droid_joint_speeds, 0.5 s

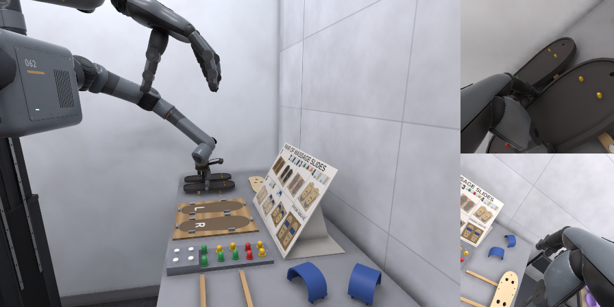R joints 48 98 -31 132 79 -71 55, 526 -269 498, 0 0 -100, 100 0 0, 96, tips 17 -13 122, 29 106 123, 6 107 125, -18 107 121. L joints 47 60 -85 60 -127 68 -53, 487 501 29, -1 4 -100, 12 -99 -4, 96, tips 17 12 122, 29 -103 125, 6 -98 125, -13 -40 67. Torso joints 818. Base. Camera 608 -731 479, 0 97 -23, 100 -1 -3

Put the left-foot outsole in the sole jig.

[0.00, 0.01, 0.00, 0.00, 0.00, 0.01, 0.00, 0.00, 0.000, 0.000, 0.000, 0.000, 0.000, 0.000, 0.000, 0.000, 0.000, 0.000, 0.000, 0.000, 0.00, 0.00, 0.00, 0.01, 0.00, 0.00, 0.00, 0.19, 0.000, -0.017, 0.003, -0.002, 0.010, 0.002, 0.000, 0.012, 0.001, 0.000, 0.000, -0.009, 0.000, 0.000, 0.000, 0.000]
